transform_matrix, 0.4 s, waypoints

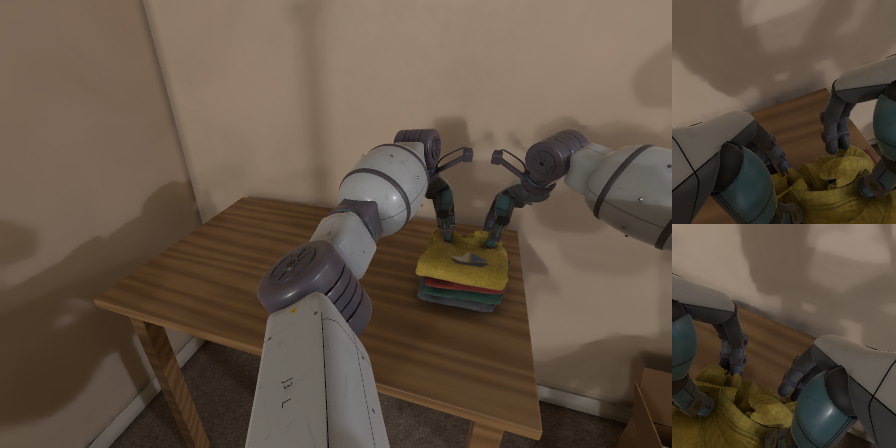R 995 -4 96, -19 32 -93, 95 -18 -26, 46, tips 22 24 153, 30 90 154, 6 91 155. L 1015 94 98, -30 -22 -93, -95 18 26, 42, tips 22 -26 153, 30 -87 155, 6 -90 154. Base. Camera 220 237 551, 87 15 -48, 15 -99 -5
right matrix: 0.250 0.949 -0.190 0.995 0.929 -0.181 0.322 -0.004 0.272 -0.257 -0.927 0.096; gripper: 0.046; thumb: 0.022 0.024 0.153; index: 0.030 0.090 0.154; middle: 0.006 0.091 0.155
left matrix: -0.112 -0.949 -0.295 1.015 -0.958 0.182 -0.221 0.094 0.264 0.258 -0.929 0.098; gripper: 0.042; thumb: 0.022 -0.026 0.153; index: 0.030 -0.087 0.155; middle: 0.006 -0.090 0.154
base: 0.000 0.000 0.000

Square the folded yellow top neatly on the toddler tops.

right matrix: 0.251 0.949 -0.190 0.997 0.929 -0.181 0.322 -0.005 0.272 -0.257 -0.927 0.101; thumb: 0.021 0.023 0.153; middle: 0.006 0.090 0.154
left matrix: -0.112 -0.949 -0.296 1.016 -0.958 0.182 -0.221 0.093 0.264 0.259 -0.929 0.102; gripper: 0.040; thumb: 0.021 -0.026 0.154; index: 0.030 -0.086 0.155; middle: 0.006 -0.088 0.154
